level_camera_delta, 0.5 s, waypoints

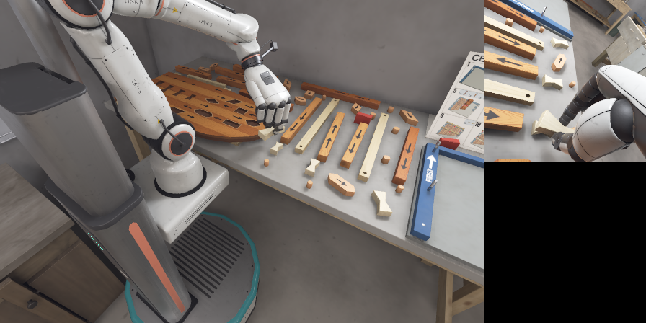R 94 455 646, 2 100 -1, 57 -2 -82, 2, tips 21 51 177, 22 84 178, 9 63 91, -14 59 80, -31 59 73. Base. Camera 1409, -1 69 73, 100 1 0

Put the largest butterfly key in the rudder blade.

R442502611501494502499t502514496i502488496m500501499r500501499l501500500 B500500500
